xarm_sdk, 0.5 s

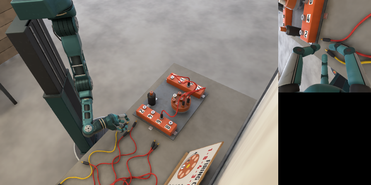R 303 -223 73, 59 36 -72, -62 -37 -69, 30, tips 0 -23 153, 20 12 153, -20 12 152. Base. Camera 468 -910 1180, -5 64 -77, 100 -1 -8
arm.set_servo_cartesian([303.4, -223.0, 73.2, -136.2, 0.1, -58.7])
arm.set_gripper_position(170)
arm.move_thumb(0.0, -23.1, 152.7)
arm.move_index(20.0, 11.6, 152.9)
arm.move_middle(-20.0, 11.5, 152.3)
base.move(0.0, 0.0, 0.0)

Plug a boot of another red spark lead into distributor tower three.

arm.set_servo_cartesian([306.2, -223.4, 69.0, -135.9, 0.1, -57.3])
arm.set_gripper_position(168)
arm.move_thumb(0.0, -23.2, 152.7)
arm.move_index(20.2, 11.8, 153.0)
arm.move_middle(-20.3, 11.1, 152.3)
base.move(-0.1, 0.0, 0.0)
